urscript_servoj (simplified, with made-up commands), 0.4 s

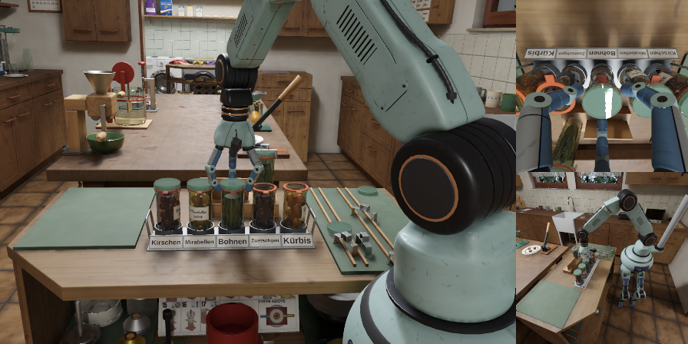R joints 84 35 97 12 47 -41, 44 -530 137, 1 -2 -100, 64 -77 2, 63, tips 0 -39 146, 34 19 146, -34 20 146. Torso joints 268. Base. Camera 407 341 465, -42 -86 -30, -90 43 3
servoj([1.4594, 0.6082, 1.6846, 0.2023, 0.8259, -0.7174])
rq_move(142)
set_thumb([0.000, -0.039, 0.146])
set_index([0.034, 0.019, 0.146])
set_middle([-0.034, 0.020, 0.146])
set_torso([0.268])
set_base([0.000, 0.000, 0.0000])

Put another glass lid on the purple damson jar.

servoj([1.4621, 0.5932, 1.6803, 0.1989, 0.8445, -0.7151])
rq_move(137)
set_thumb([0.000, -0.041, 0.146])
set_index([0.035, 0.020, 0.146])
set_middle([-0.035, 0.021, 0.146])
